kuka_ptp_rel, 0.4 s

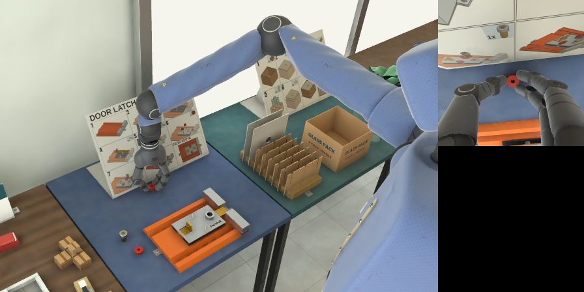R joints 97 22 -124 81 -61 11 -91, 876 -153 28, 0 -1 -100, -49 -87 1, 16, tips 0 -19 176, 15 20 178, -15 19 178. Torso joints 787. Base. Camera 73 862 1283, 37 -68 -64, -85 -52 7

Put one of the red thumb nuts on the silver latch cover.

PTP_REL {A1 3.79, A2 2.23, A3 0.15, A4 6.84, A5 0.17, A6 -2.23, A7 -3.89}
GRIP(1.8)
